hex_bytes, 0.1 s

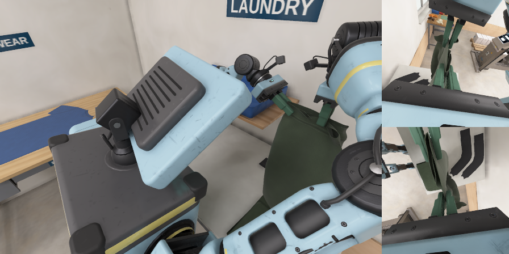R 351 312 428, 4 100 3, 79 -5 62, 7. L 294 319 498, 53 47 -71, -80 0 -60, 8. Base. Camera 860, -3 59 80, 100 6 0

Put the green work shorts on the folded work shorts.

800800800800800800F45800800800800800800F3D7FE804800
